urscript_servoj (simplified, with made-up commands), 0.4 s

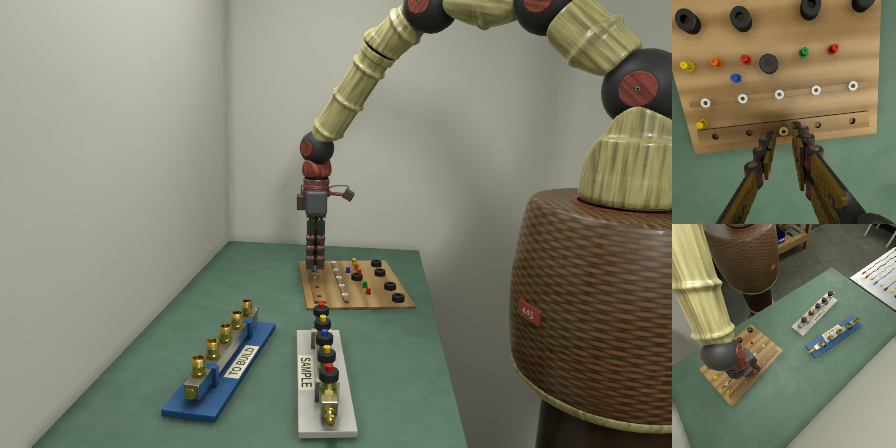R joints 52 50 28 66 1 37 -40, 449 -538 906, 0 2 -100, 22 98 2, 23. Torso joints 410. Base. Camera 771 769 1333, -27 -93 -24, -96 27 3
servoj([0.9124, 0.8678, 0.4824, 1.1488, 0.0115, 0.6522, -0.6998])
rq_move(210)
set_torso([0.410])
set_base([0.000, 0.000, 0.0000])

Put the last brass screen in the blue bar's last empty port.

servoj([0.9110, 0.8772, 0.4884, 1.1450, 0.0023, 0.6320, -0.6911])
set_base([0.000, 0.000, -0.0002])
